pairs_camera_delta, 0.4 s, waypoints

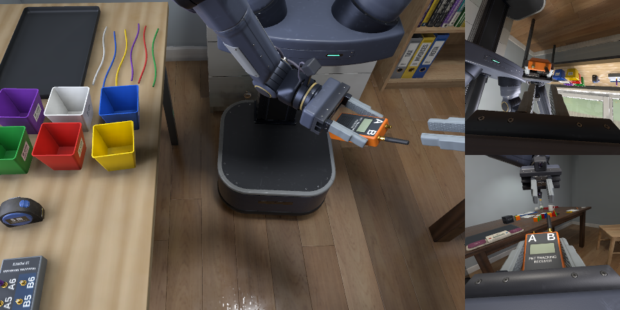R 265 -51 705, 80 52 -30, -60 69 -42, 60. L 336 -38 604, -68 -13 72, -56 73 -40, 25. Camera 733, 2 -55 -83

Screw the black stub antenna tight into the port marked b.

R: position x=-19 y=+20 z=+17 rotation rx=+15.4 ry=-5.6 rz=+2.9 grip=-10 | L: position x=+5 y=-21 z=-36 rotation rx=+0.0 ry=+0.1 rz=+0.2 grip=+3
